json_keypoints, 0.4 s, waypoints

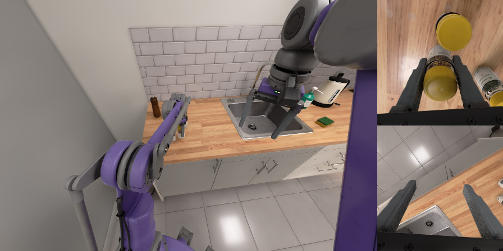R 350 0 1304, 0 0 -100, 0 100 0, 80. L 459 358 978, 0 0 -100, 53 85 0, 42. Camera 28 42 1569, 61 36 -71, 52 -86 0
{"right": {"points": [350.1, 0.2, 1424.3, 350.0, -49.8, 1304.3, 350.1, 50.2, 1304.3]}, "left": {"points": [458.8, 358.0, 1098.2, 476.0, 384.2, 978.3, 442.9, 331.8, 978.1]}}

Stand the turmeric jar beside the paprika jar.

{"right": {"points": [350.0, 0.1, 1424.3, 350.0, -49.9, 1304.3, 350.0, 50.1, 1304.3]}, "left": {"points": [458.4, 358.9, 1096.5, 472.7, 381.2, 976.6, 444.9, 337.3, 976.4]}}
